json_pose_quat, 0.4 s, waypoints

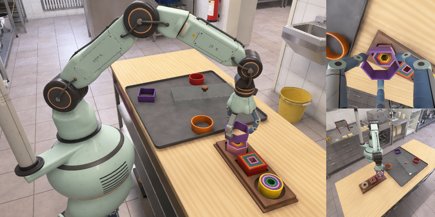R -494 -380 102, 1 0 -100, -89 45 -1, 74, tips 0 -45 146, 39 23 147, -39 23 147. Base. Camera -838 340 705, 58 -59 -56, -72 -70 -1
{"arm": {"position": [-0.494, -0.380, 0.102], "rotation": [0.002, -0.523, 0.852, -0.003], "gripper": 0.074, "thumb": [0.000, -0.045, 0.146], "index": [0.039, 0.023, 0.147], "middle": [-0.039, 0.023, 0.147]}, "base": [0.000, 0.000, 0.000]}

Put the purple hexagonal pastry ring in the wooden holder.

{"arm": {"position": [-0.506, -0.374, 0.090], "rotation": [-0.002, -0.521, 0.854, -0.001], "gripper": 0.060, "thumb": [0.000, -0.032, 0.144], "index": [0.022, 0.013, 0.143], "middle": [-0.022, 0.013, 0.143]}}
